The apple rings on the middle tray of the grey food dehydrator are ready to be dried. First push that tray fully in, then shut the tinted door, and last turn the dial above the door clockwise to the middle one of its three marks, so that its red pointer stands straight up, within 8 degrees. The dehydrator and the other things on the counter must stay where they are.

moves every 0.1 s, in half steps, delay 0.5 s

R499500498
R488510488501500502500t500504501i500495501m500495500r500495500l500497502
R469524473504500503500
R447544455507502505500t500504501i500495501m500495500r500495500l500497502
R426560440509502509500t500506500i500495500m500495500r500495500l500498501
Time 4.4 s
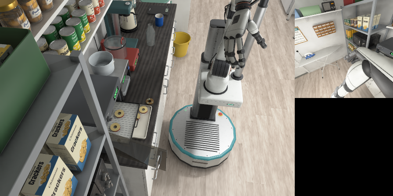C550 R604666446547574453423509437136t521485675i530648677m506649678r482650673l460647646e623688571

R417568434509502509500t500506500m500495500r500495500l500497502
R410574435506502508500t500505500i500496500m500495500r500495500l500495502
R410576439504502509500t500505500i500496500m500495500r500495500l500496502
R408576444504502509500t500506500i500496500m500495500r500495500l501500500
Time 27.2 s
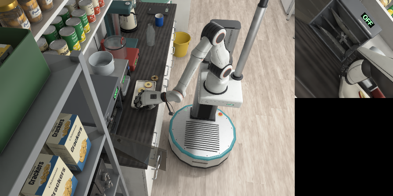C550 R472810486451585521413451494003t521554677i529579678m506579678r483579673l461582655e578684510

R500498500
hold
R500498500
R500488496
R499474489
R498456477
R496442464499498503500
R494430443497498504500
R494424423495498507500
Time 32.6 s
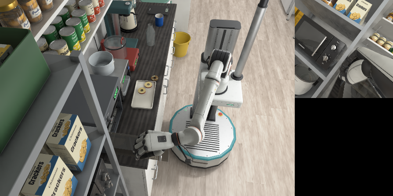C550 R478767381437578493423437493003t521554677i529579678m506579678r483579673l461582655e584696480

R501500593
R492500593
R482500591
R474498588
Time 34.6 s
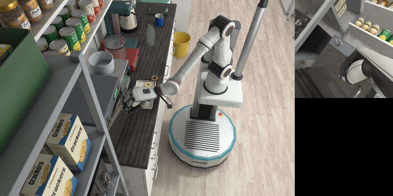C550 R457767451437577486425436484003t521554677i529579678m506579678r483579673l461582655e590679517

hold
hold
R502498499
R504498498
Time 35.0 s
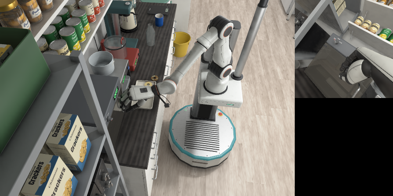C550 R455767453437577486425436484003t521554677i529579678m506579678r483579673l461582655e589679517

hold
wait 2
R513502498501498502500
R524506499504496503500
R530520503505490506500
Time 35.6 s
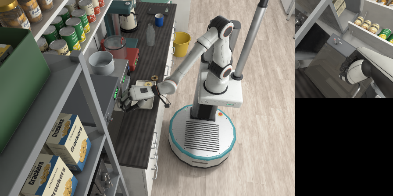C550 R455767452437577486425436484003t521554677i529579678m506579678r483579673l461582655e589679517

R530534507506482508500
R528546513507474510500
R526552516508470512500
R528558520507468510500
R528558526504466509500
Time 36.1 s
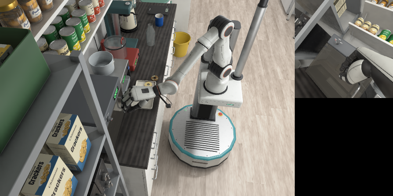C550 R457768452436576486426435483003t521554677i529579678m506579678r483579673l461582655e590679518

R529556541504464507500
R529556555503462505500
R525552575500466504500
R522548591500470504500
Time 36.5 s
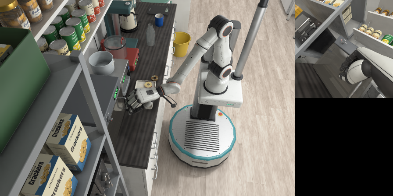C550 R464778454433571479438430464003t521554677i529579678m506579678r483579673l461582655e586680518

R519540607498476505500
R518536614497482504500
R518536609497488504500
R518538596499490503500
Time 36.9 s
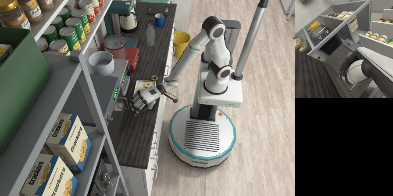C550 R469788461435568466452429449003t521554677i529579678m506579678r482579673l461582655e578682521

R513540558499494503500
R506540526
R503538505
R500528500
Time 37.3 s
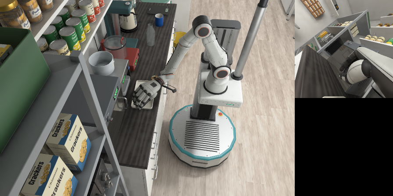C550 R473797482439565454466426442003t521554677i529579678m506579678r483579673l461582655e566687532

hold
R500502500
hold
R502500499
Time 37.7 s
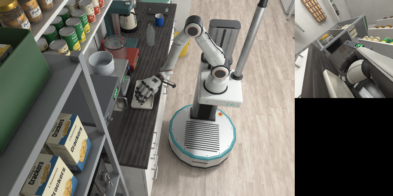C550 R476806496440562450471424441003t521554677i529579678m506579678r483579673l461582655e557694542

hold
hold
hold
hold
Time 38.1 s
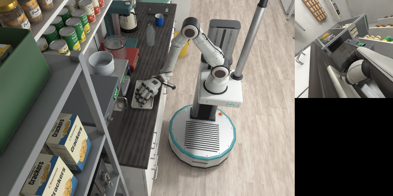C550 R476810496440563450470425441003t521554677i529579678m506579678r483579673l461582655e554696543

hold
R502498490
R500498482
R499498471
R497498462
R494500452
R492500442
R491498436
R489498432
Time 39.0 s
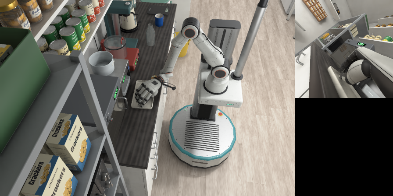C550 R476810494440563450470425441003t521554677i529579678m506579678r483579673l461582655e553696541

R487500433
R488500435
R489498432
R489498432
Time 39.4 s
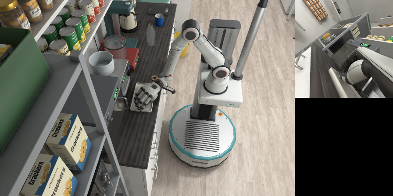C550 R474810484440563450470425441003t521554677i529579678m506579678r483579673l461582655e552696536

R489500432
R488500435
R488498435
R487498433
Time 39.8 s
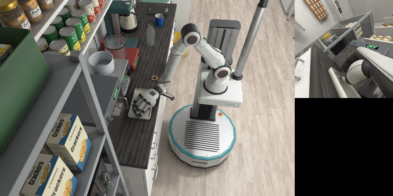C550 R471810468440563450470425441003t521554677i529579678m506579678r483579673l461582655e551697524

R487500433501500502500t501500500
R489500436
R492498448
R495498462
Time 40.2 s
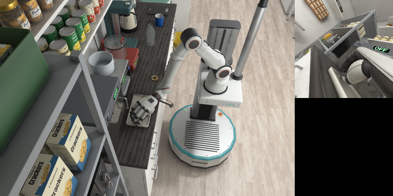C550 R468810455440563450470425441003t521555677i529579678m506579678r483579673l461582655e551698518

R498498481
Rt500499500
R503498501
hold
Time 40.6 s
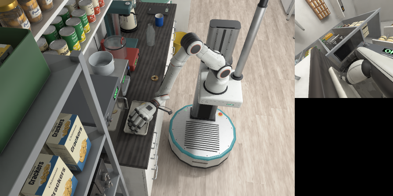C550 R465810439440563451470425441002t521555676i529579678m506579678r483579673l461582655e551700508

hold
hold
R501498502
hold
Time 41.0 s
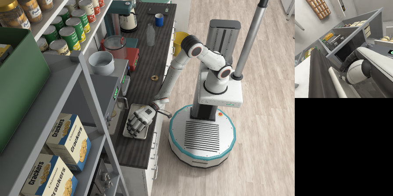C550 R464810435440563451470425441003t522555676i529579678m506579678r483579673l461582655e551701507

R501498502t500499501
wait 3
R504486507
R505474515t499498500
R510462535499498498500t500499500
R516458557t500500499
R524466586496496497500
R533478609496494495500t500501500
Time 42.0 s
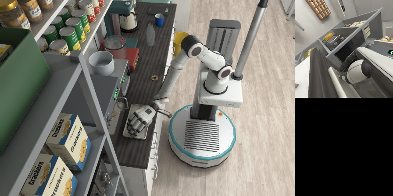C550 R464809436440563451470425441003t521554677i529579678m506579678r483579673l461582655e552700507

R535486623495494494500
R535492627496496493500
R534498628496498493500
R532498629496498493500
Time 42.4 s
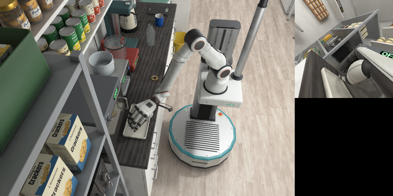C550 R467802445441563450470425441004t521554677i529579678m506579678r483579673l461582655e556695513

R531498627496500493500
R531498627498500492500
R531498627498500492500
R531498627498500492500
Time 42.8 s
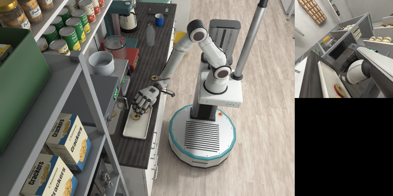C550 R475799475445563445469424443003t521554677i529579678m506579678r483579673l461582655e560690531

R532498625501502493500
R533498626501502493500
R534498626501502493500
R534500626502502490500
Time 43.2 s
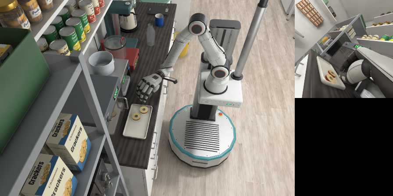C550 R482799503448564444466424445003t521554677i529579678m506579678r483579673l461582655e564690546

R535502623502502490500
R536506620503504492500
R535516603503504492500
R527526578503502492500
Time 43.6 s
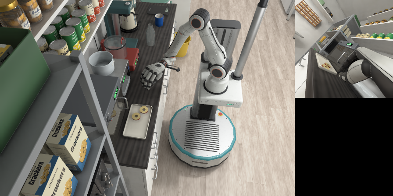C550 R488799527450566444462425446003t521555677i529579678m506579678r483579673l461582655e568690555

R516530546504500494500
R507526519
R504516503
hold
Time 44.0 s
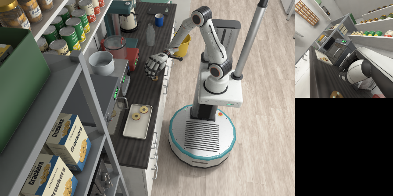C550 R496800554452568445457427447003t521555677i529579678m506579678r483579673l461582655e573693567

hold
hold
hold
hold
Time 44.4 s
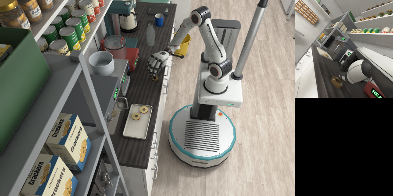C550 R499806562454570446454429447003t521555677i529579678m506579678r483579673l461582655e573697575

R500498496
hold
R500500496
hold
hold
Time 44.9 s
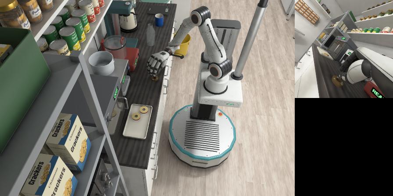C550 R499806563454571446454429446003t521555677i529579678m506579678r483579673l461582655e573697575

hold
R502502499
R502508499
R502510499
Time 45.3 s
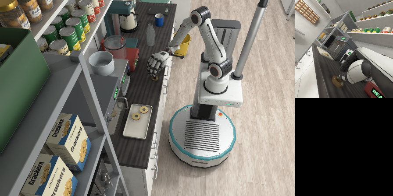C550 R499806562454571446454429446003t521555677i529579678m506579678r482579673l461582655e573697575

R501510497
R501510497
R501510497
R502510499
R502510499
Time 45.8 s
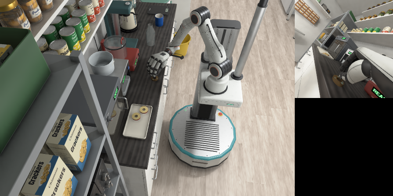C550 R499808562454571446454429446003t521555677i529579678m506579678r483579673l461582655e572698576

R501510497
R501510497t500498500
R501496497t500496501
Rt500493502
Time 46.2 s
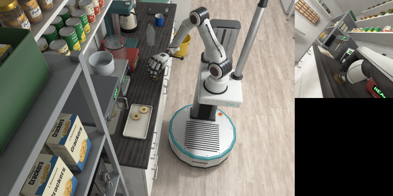C550 R499810562454571446454429446003t521555677i529579678m506579678r482579673l461582655e572699577

hold
hold
Rt500496501
hold
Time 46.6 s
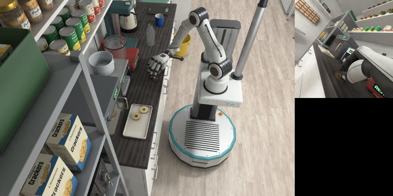C550 R499812563454571446454429446000t522559675i529579678m506579678r483579673l461582655e571700578

R502500495
R501502493
R498502481t500496501
R494502461t500495501
R492504442
R488504430
R488502426
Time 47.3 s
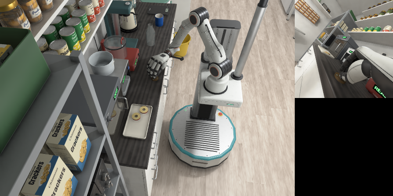C550 R499811562454571446454429446002t521555677i529579678m506579678r483579673l461582655e571700577

R487502424t501494501
R489502423t501494501
R489502423
R489502423t501493502
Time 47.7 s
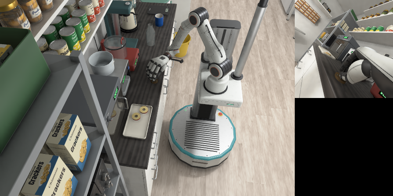C550 R497811552454571447454430446001t521556676i529579678m506579678r483579673l461582655e569697572

R489504423
R487504424
R487504424
R489504423
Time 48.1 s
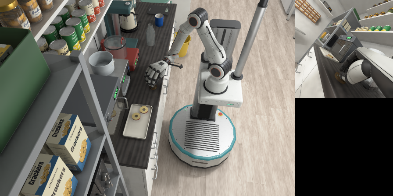C550 R494811538454571447454430446002t521555676i529579678m506579678r483579673l461582655e567695567

R490504425
R490504434
R493504445
R498504463498500501500t502492503
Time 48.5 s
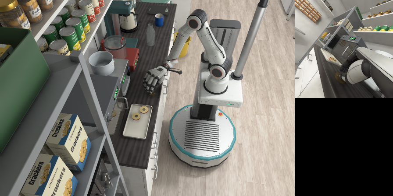C550 R491811521455571447454430446002t521555676i529579678m506579678r483579673l461582655e564693556

R499504480
hold
hold
hold
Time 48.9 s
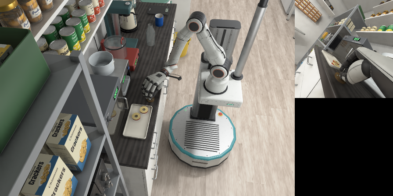C550 R489811508455571447454430446002t521555676i529579678m506579678r483579673l461582655e562692550

R500492496t501488501i500504500m500504500r500504500l500504500
R499478494498500501500t501481501i500510500m500510500r500510500l500510500
R493460481494502505500t500482500
R483448466489502510500t499492499
R473444440483504515500t499504499
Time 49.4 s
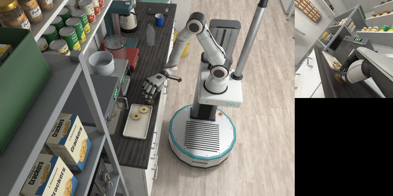C550 R489811505454571446454430446003t522555677i529579678m506579678r483579673l461582655e562692548

R462444418478506519500t499508499
R461450406477508520500
R463456402477510520500t500504500
R472460407478514519500
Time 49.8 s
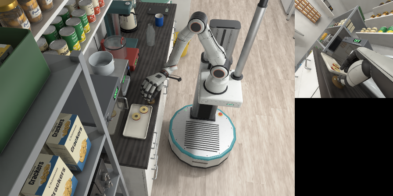C550 R487804502452568445455427449031t522536678i529588678m506588678r482589673l461592655e565689545

R479462410480516519500t500501500
R482462413482518518500
R484464417484520517500
R485462423485522514500
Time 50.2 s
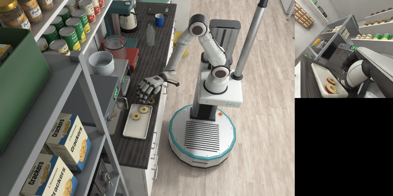C550 R480793487444555439462417460025t521543677i529589678m506589678r482589673l461592655e562690537

R486460427484524512500
R487460428483524511500
R488460430485526510500
R487456433483530511500
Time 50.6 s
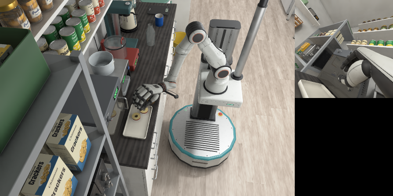C550 R473783465429538440470407478023t522544677i529589678m506589678r482589673l461592655e558693519

R491454431481530511500
R493454430480532510500
R494452429479534508500
R497450430478536509500
